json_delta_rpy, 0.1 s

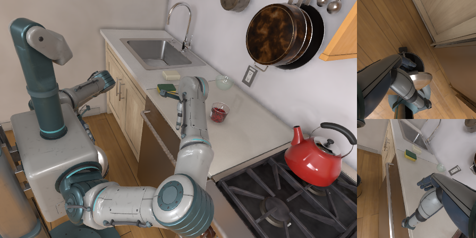R 470 -76 1041, 0 1 -100, 74 67 0, 93, tips 15 -10 122, 21 103 119, 4 105 123, -13 105 119, -28 101 98. L 278 402 575, 16 -88 -44, -23 -47 86, 93, tips 15 10 122, 21 -103 119, 4 -105 123, -13 -106 119, -28 -102 98. Camera -6 -510 1539, 58 53 -62, 77 -61 19

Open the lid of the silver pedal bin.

{"left": {"position": {"x": -9.9, "y": -15.0, "z": 15.5}, "rotation": {"roll": -1.4, "pitch": 0.2, "yaw": 0.1}, "little": {"little_x": 0.3, "little_y": 1.6, "little_z": 0.7}}}
